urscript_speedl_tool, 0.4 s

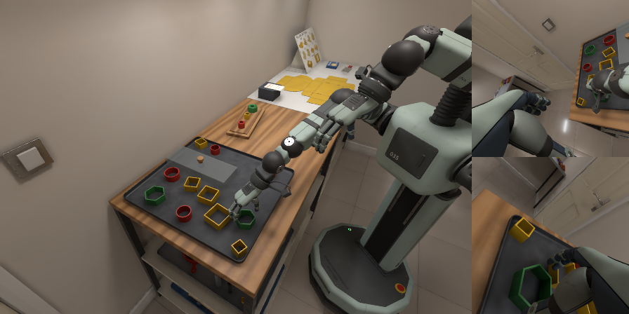R 30 645 501, -1 100 0, -90 -1 -43, 71, tips 12 -3 105, 20 81 105, 5 81 105, -8 34 55. L 230 323 462, 0 100 0, 94 0 35, 81, tips 13 10 103, 18 -89 104, 3 -89 105, -11 -90 102. Base. Camera 1547, 0 63 78, 100 0 0

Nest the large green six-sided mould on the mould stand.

speedl(in_tool([0.002, 0.002, 0.048, 0.00, 0.00, 0.00]), a=5) # right
rq_move(66) # right
set_thumb([0.000, 0.013, 0.000]) # right
set_index([0.000, -0.019, 0.000]) # right
set_middle([0.000, -0.017, 0.000]) # right
set_ring([0.000, 0.000, 0.000]) # right
speedl(in_tool([0.000, 0.000, 0.000, 0.00, 0.00, 0.00]), a=5) # left
rq_move(0) # left
set_thumb([0.000, 0.000, 0.000]) # left
set_index([0.000, 0.000, 0.000]) # left
set_middle([0.000, 0.000, 0.000]) # left
set_ring([0.000, 0.000, 0.000]) # left
set_base([0.000, 0.000, 0.000])
